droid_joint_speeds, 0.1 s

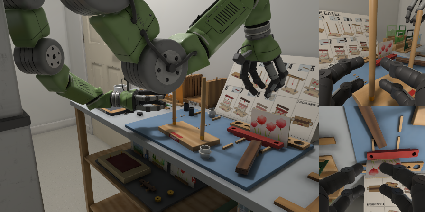R joints 2 -13 38 99 47 -130 -43, 506 -216 215, 34 -1 -94, 4 100 0, 23, tips 18 -19 147, 18 19 147, -18 19 147, -18 -19 147. L joints 34 -34 38 57 124 -96 -2, 424 132 125, 71 -71 -1, -71 -71 -1, 22, tips 18 19 146, 18 -19 146, -18 -19 146, -18 20 146. Torso joints 789. Base. Camera -145 -593 381, 58 76 -29, 79 -62 -2

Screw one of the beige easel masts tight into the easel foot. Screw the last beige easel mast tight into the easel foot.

[0.00, 0.04, 0.00, -0.04, 0.00, 0.00, 0.00, 0.82, 0.000, 0.000, 0.000, 0.000, 0.000, 0.000, 0.000, 0.000, 0.000, 0.000, 0.000, 0.000, -0.03, 0.01, 0.01, 0.00, 0.00, 0.03, 0.01, 0.83, 0.000, 0.000, 0.000, 0.000, 0.000, 0.000, 0.000, 0.000, 0.000, 0.000, 0.000, 0.000, 0.000, -0.006, 0.002, 0.00]
